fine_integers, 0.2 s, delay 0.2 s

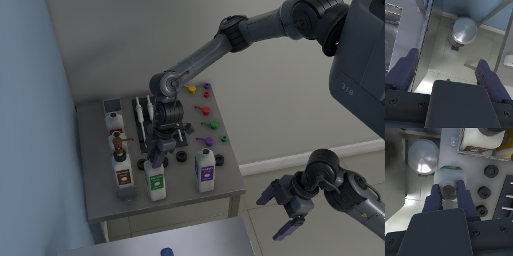R 438 -428 957, 30 -2 -96, -8 -100 -1, 27. L 349 -3 1124, 47 -15 -87, -30 -96 0, 94. Base. Camera 864 371 2243, -36 -51 -78, -81 58 0
43842,-42785,95688,30975,-1264,4694,2660,34946,-252,112445,29319,-4443,7788,9400,0,0,0

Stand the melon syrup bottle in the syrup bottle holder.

42803,-44167,98257,30963,-1263,4707,23,34947,-252,112442,29321,-4443,7789,9400,7,17,0
